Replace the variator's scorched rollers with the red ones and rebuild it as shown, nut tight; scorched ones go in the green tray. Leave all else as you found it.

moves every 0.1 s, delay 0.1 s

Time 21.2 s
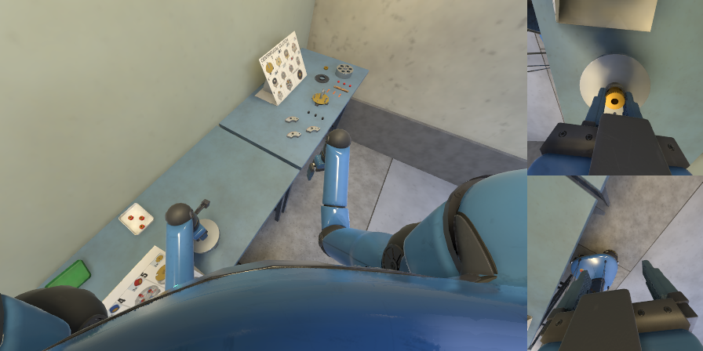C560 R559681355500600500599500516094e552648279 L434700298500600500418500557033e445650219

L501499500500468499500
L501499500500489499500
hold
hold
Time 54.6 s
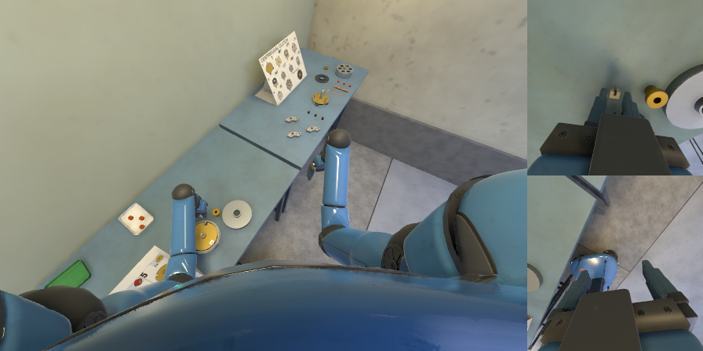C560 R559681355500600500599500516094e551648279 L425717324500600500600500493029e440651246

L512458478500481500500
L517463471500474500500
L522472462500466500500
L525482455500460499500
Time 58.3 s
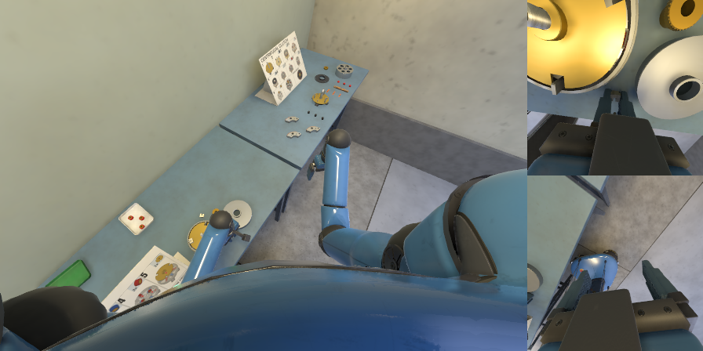C560 R559681355500600500599500516094e551648279 L462721299500600500556500583017e439651223

hold
hold
hold
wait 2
L500498500
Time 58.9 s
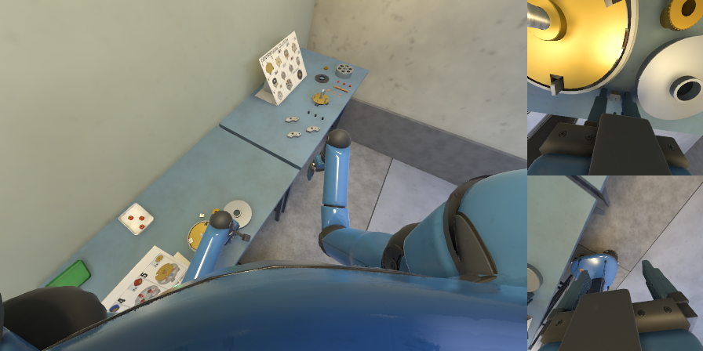C560 R559681355500600500599500516094e551648279 L462721299500600500556500583029e439651223

L500496500
L500494500
L499488499
L495471499500496500500
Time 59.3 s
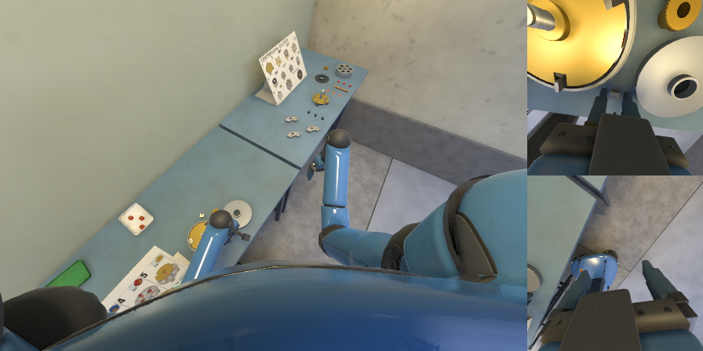C560 R559681355500600500599500516094e551648279 L462718299500600500556500583029e438651223

L488455498500491500500
L476457496500482500500
L465466494500473500500
L454476492500465500500
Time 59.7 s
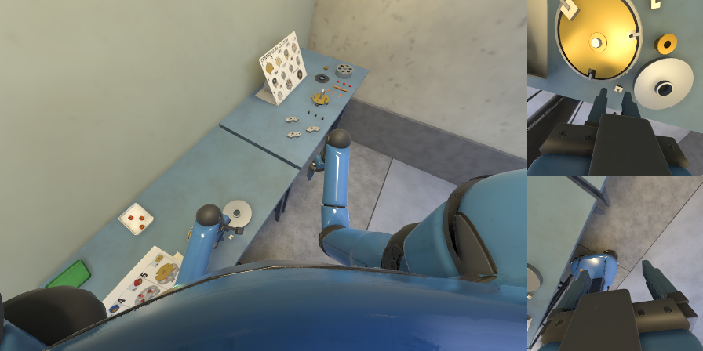C560 R559681355500600500599500516094e551648279 L452700297501600501533499594029e440650218

L447484491499460500500
L447496490499459501500
L451507491500462501500
L461519493500470501500
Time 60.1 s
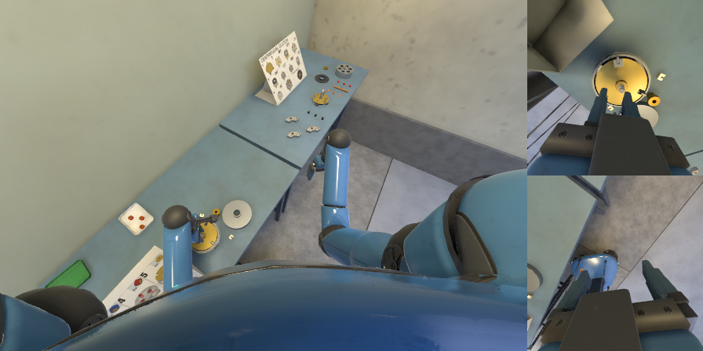C560 R559681355500600500599500516094e552648279 L432697294501600500481500598029e445650216

L474525496499480501500
L486521498499489501500
L495514499
L499508499
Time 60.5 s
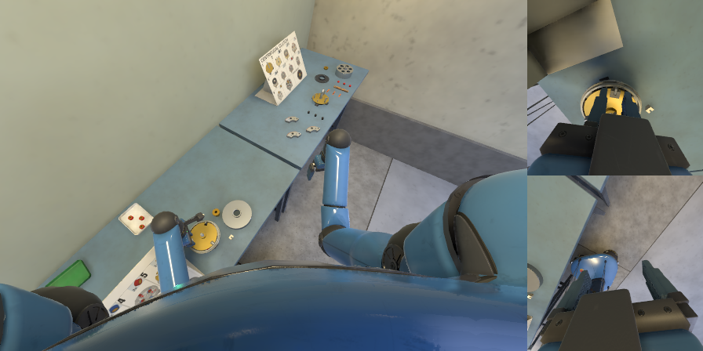C560 R559681355500600500599500516094e552648279 L423706292501600500457501590029e449650217

L500505500501500501479
hold
L500500500500500500500
hold
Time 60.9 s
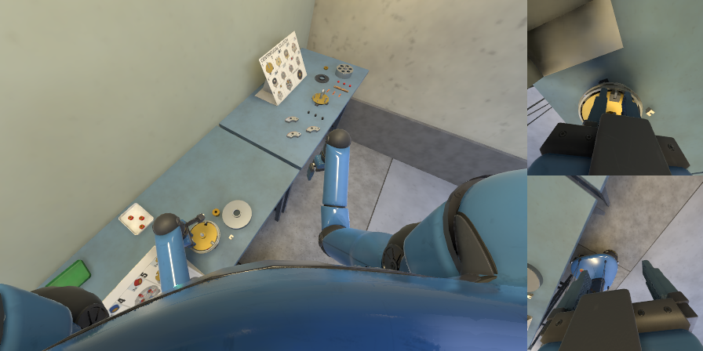C560 R559681355500600500599500516094e551648279 L422708292500600500457500590029e449649217

L500500500
hold
hold
hold
L500497500
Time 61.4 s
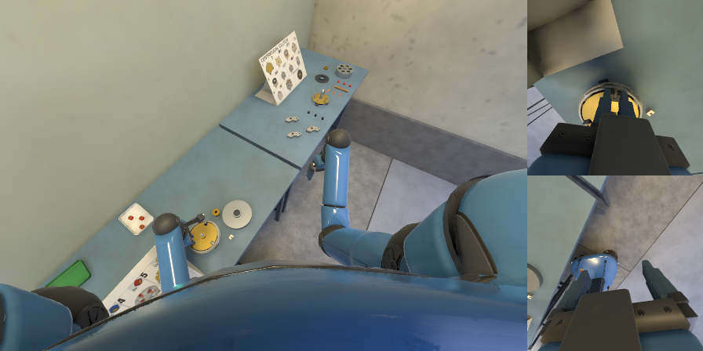C560 R559681355500600500599500516094e551648279 L423708292500600500457500590017e449649217

L500493500
L500488500
L501484499
L508482498
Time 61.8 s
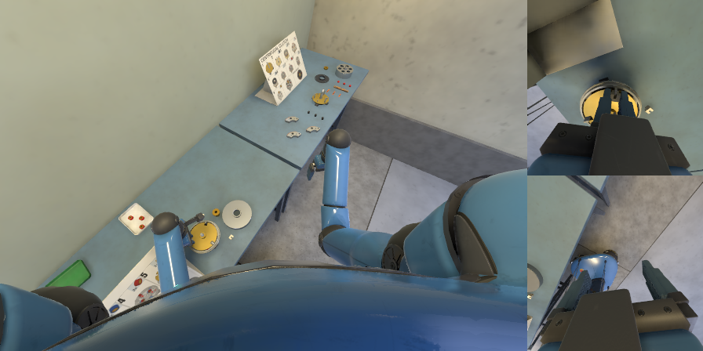C560 R559681355500600500599500516094e551648279 L423704292500600500457500590017e449649217

L518483496
L531486493
L541491490
L548499488
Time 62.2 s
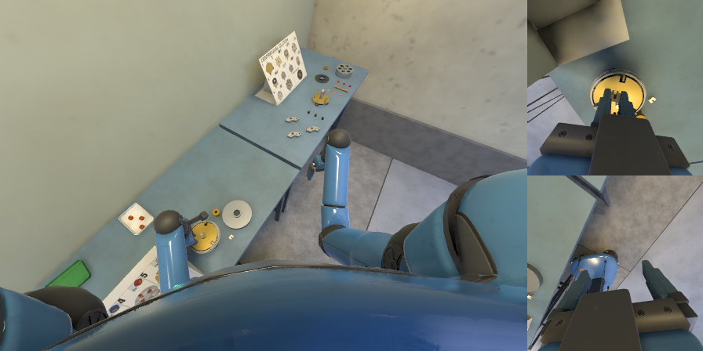C560 R559681355500600500599500516094e552648279 L430697291500600500456500590017e447649213

L549508488
L543522490
L534535492
L524544495
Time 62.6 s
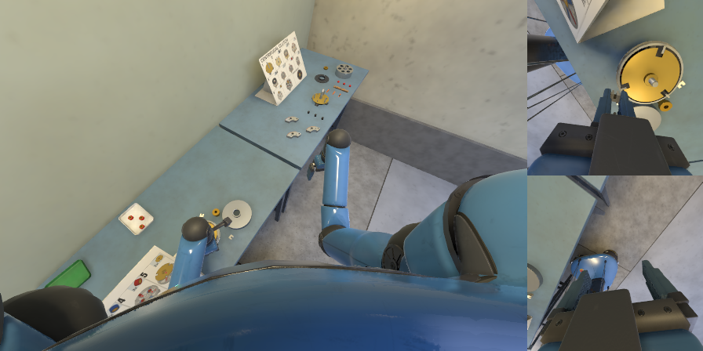C560 R559681355500600500599500516094e551648279 L452703285499600500457500590017e435647208

L515547497
L507533499
L502516500
L500507500
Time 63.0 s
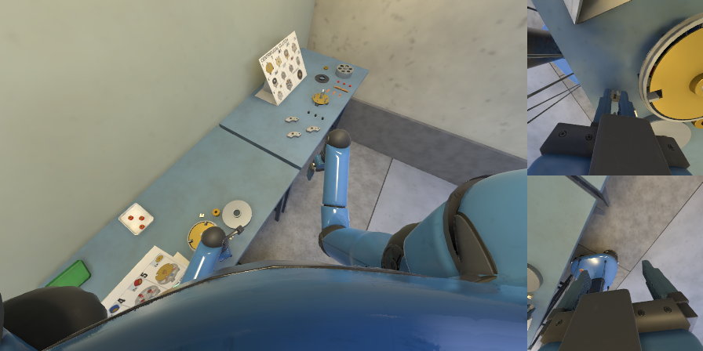C560 R559681354500600500599500516094e551648279 L458719284500600500457500590017e434647209

L500504500500500500512
L500501500
hold
hold
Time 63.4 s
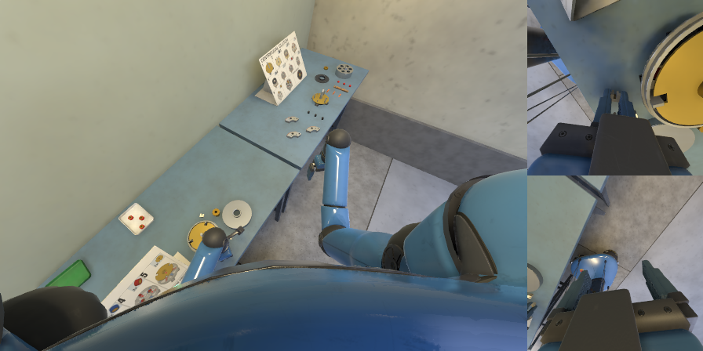C560 R559681355500600500599500516094e551648279 L458721284500600500456500590021e434647209

hold
hold
L500497500
L500493500
L500488500
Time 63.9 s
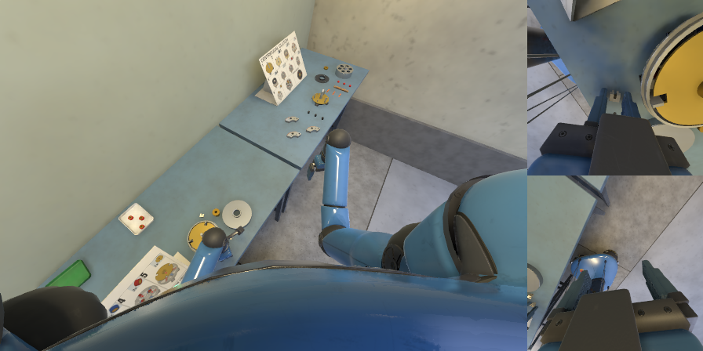C560 R559681355500600500599500516094e551648279 L458720284500600500457500590029e434647209

L500483499
L500479500
L499475500500500500510
L493470504500499500500
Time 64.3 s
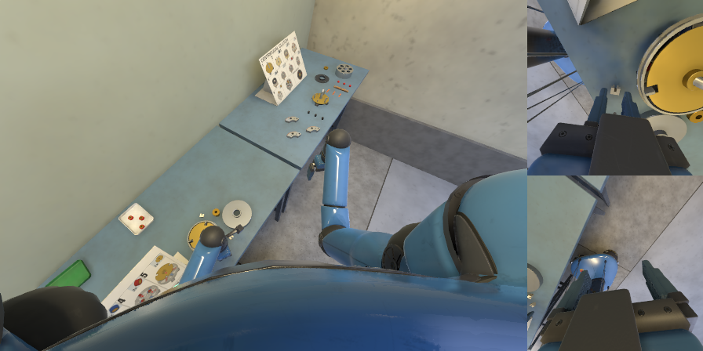C560 R559681355500600500599500516094e551648279 L458713284500600500457500590029e434647208

L485466508500498500500
L475470515500496500500
L466479519500495500500
L462489521499494500500
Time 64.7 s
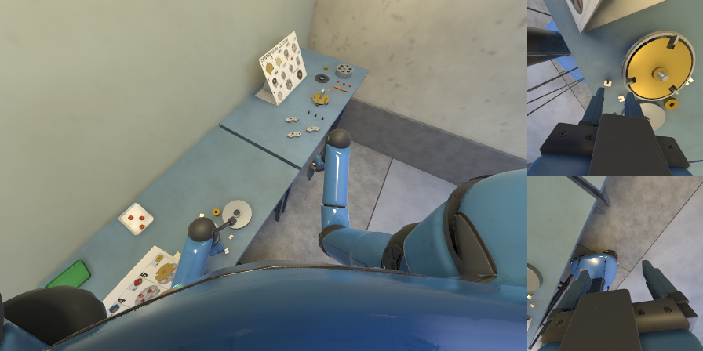C560 R559681355500600500599500516094e551648279 L451699288501600501454500589039e438648209

L463499521499494501500
L471515517500496501500
L480527512500497501500
L490524505
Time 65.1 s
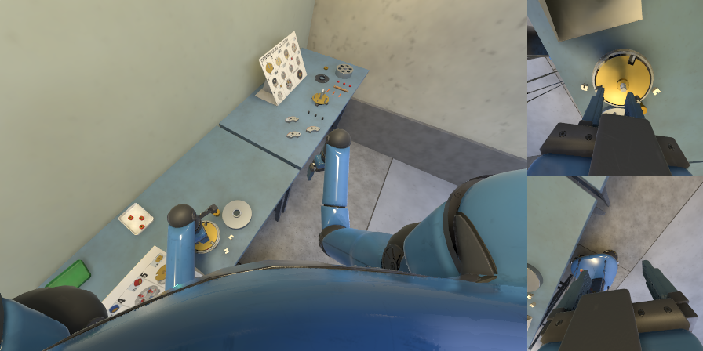C560 R559681354500600500599500516094e551648279 L436699296501600500447501585039e444650217

L497515501
L500509500
L500505500
hold
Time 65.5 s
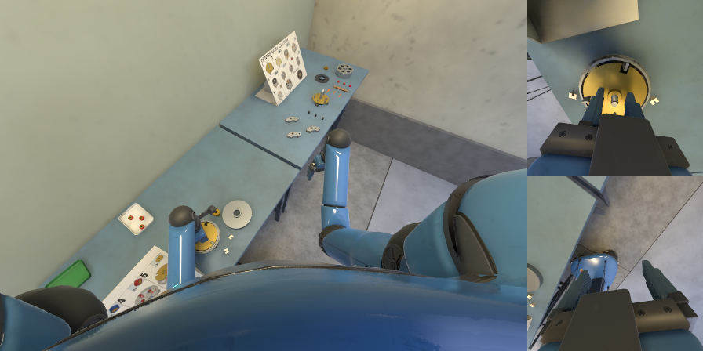C560 R559681355500600500599500516094e551648279 L434707298500600500446500584039e445650219

hold
L500500500500500500473
hold
hold
hold
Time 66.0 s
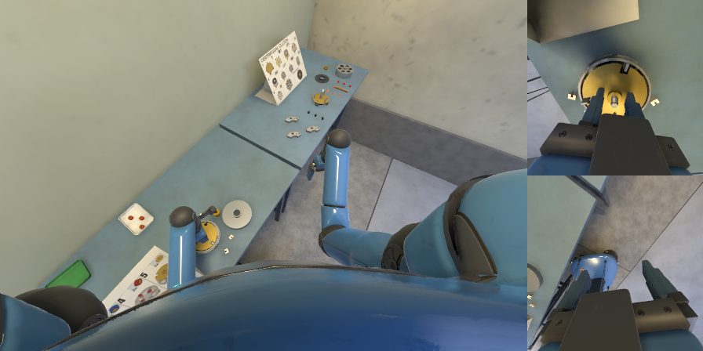C560 R559681355500600500599500516094e551648279 L434708298500600500446500584039e445650219

hold
hold
hold
hold
L500497500
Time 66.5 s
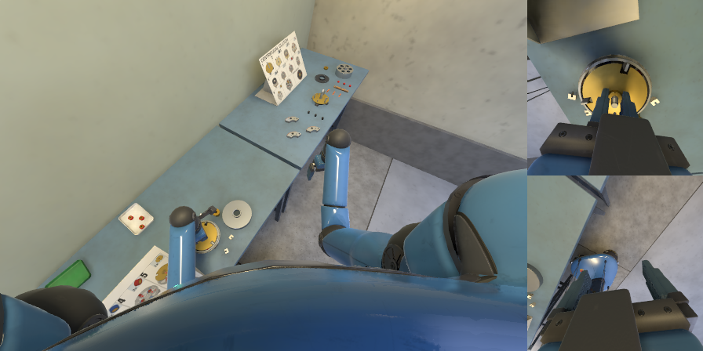C560 R559681355500600500599500516094e551648279 L434708298500600500446500584023e445650219

L500494500
L500490500
L500485500
L500481500
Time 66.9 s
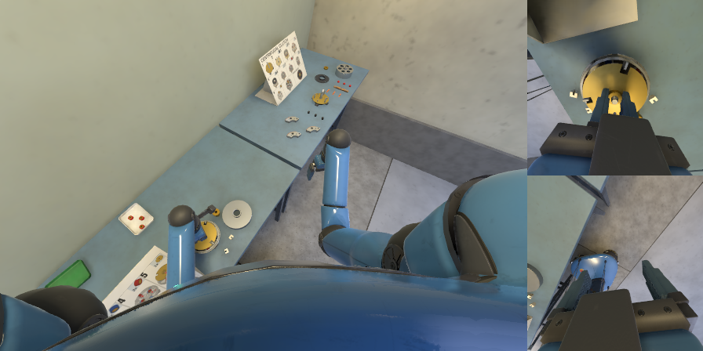C560 R559681355500600500599500516094e551648279 L434703298500600500446500584023e445650219

L500480501
L499483510
L497487523
L495492540
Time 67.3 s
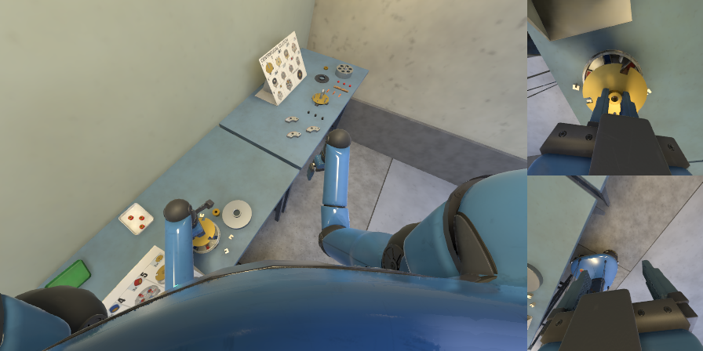C560 R559681355500600500599500516094e551648279 L433696301500600500446500584023e444651222

L493497553
L493506559
L493517559
L493529554
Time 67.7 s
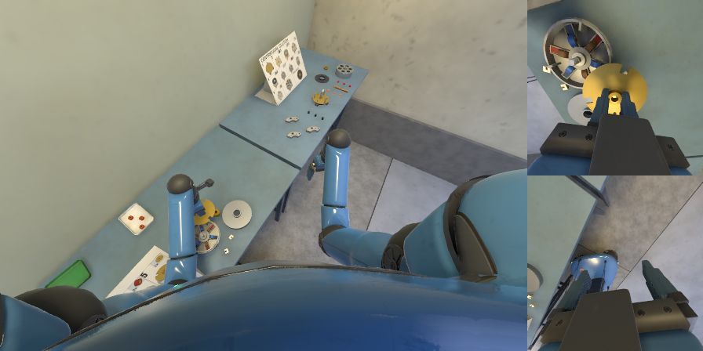C560 R559681354500600500599500516094e551648279 L430699327500600499446501584023e441651249

L494538546
L496543534
L497543523
L498530511
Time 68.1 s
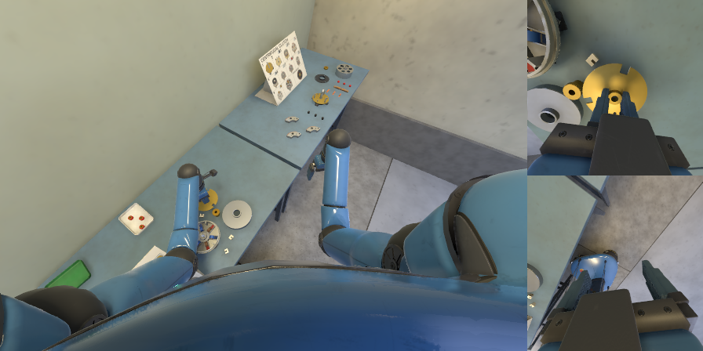C560 R559681354500600500599500516094e551648279 L429715342500600499446501584023e439647263

L500514503
L500506499
L500503498501500500516
L500502499
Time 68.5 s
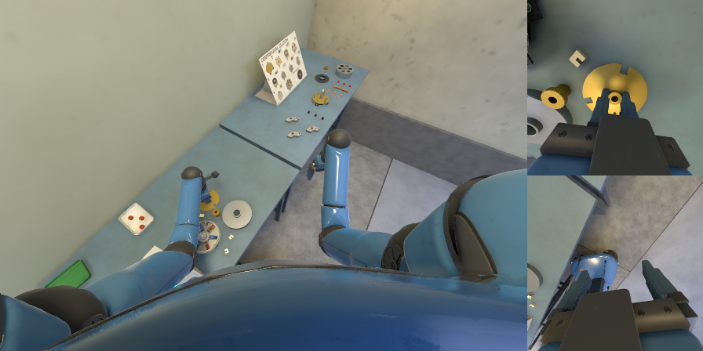C560 R559681354500600500599500516094e551648279 L428721344500600500446500584023e438646267

hold
hold
hold
hold
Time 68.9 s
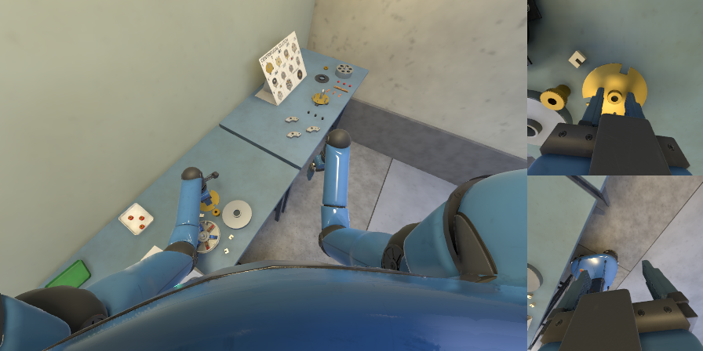C560 R559681355500600500599500516094e551648279 L428722345500600500446500584039e438646267

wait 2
L500498499
L500495499
L500492500
L500489499500500500484
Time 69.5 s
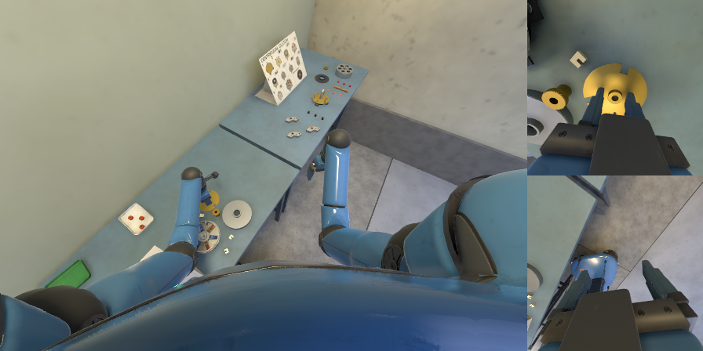C560 R559681355500600500599500516094e551648279 L428721344500600500446500584039e438646266

L499482490500504500500
L498476478500509500500
L497470465500514500500
L496467454499518500500
